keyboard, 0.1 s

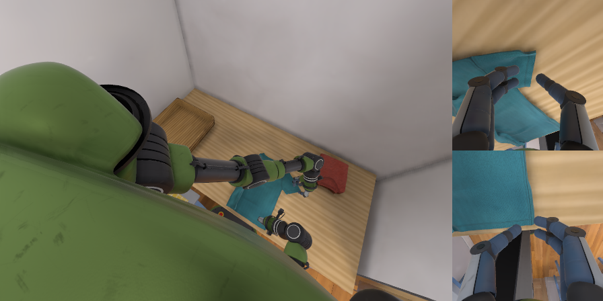R 207 873 13, 0 100 0, 83 0 -55, 20, tips 0 -19 144, 12 19 146, -12 18 146. L 408 872 205, 0 100 0, 24 0 -97, 27, tips 0 23 146, 12 -22 147, -12 -22 147. Base. Camera 935, 0 89 45, 100 0 0

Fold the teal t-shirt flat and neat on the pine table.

R> z7 L> x1
